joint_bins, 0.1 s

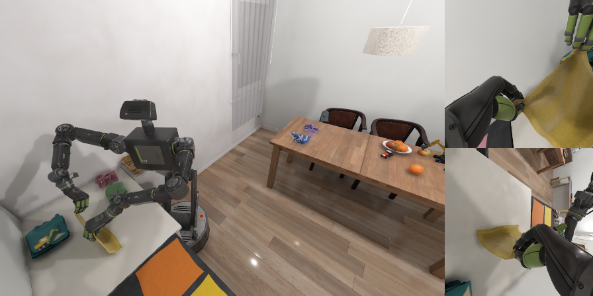R joints 4 108 -22 122 -57 37 79, 374 -351 967, 50 -14 -85, -13 96 -23, 0, tips 16 47 121, 22 56 125, 3 56 125, -13 51 121, -28 53 109. L joints 88 11 -105 97 22 -39 80, 499 -164 965, 28 -31 -91, -62 66 -42, 0, tips 17 -43 123, 22 -56 125, 4 -54 125, -13 -50 122, -27 -52 109. Torso joints 434. Base. Camera 860 539 1774, -81 -10 -58, -10 99 -4

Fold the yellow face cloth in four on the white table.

117 120 139 121 122 132 129 0 128 128 128 128 128 128 128 128 128 128 128 128 128 128 128 125 124 127 119 126 133 128 0 128 128 128 128 128 128 128 128 128 128 128 128 128 128 128 128 128 128 128
